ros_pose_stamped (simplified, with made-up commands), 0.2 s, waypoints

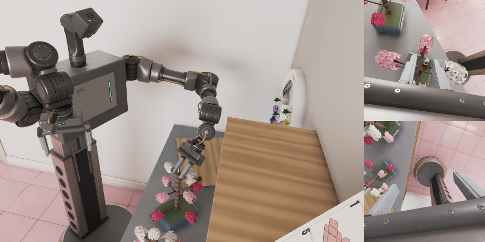R 363 -283 540, 0 0 -100, -60 -80 0, 110. L 520 78 269, -15 -65 -74, -98 22 0, 30. Base. Camera 1014 -626 1086, -48 69 -54, 80 60 5
right_pose: {position: {x: 0.3626, y: -0.2827, z: 0.5400}, orientation: {x: 0.948, y: -0.319, z: 0.000, w: 0.000}}
right_gripper: {position: 0.1100}
left_pose: {position: {x: 0.5200, y: 0.0783, z: 0.2687}, orientation: {x: 0.584, y: -0.728, z: 0.224, w: 0.280}}
left_gripper: {position: 0.0298}
base: {forward: 0.0000, left: 0.0000, turn_left: 0.000}

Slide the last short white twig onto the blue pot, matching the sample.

right_pose: {position: {x: 0.3624, y: -0.2825, z: 0.5402}, orientation: {x: 0.948, y: -0.319, z: 0.000, w: 0.000}}
left_pose: {position: {x: 0.5210, y: 0.0840, z: 0.2736}, orientation: {x: 0.584, y: -0.728, z: 0.225, w: 0.280}}
base: {forward: 0.0002, left: 0.0000, turn_left: 0.000}
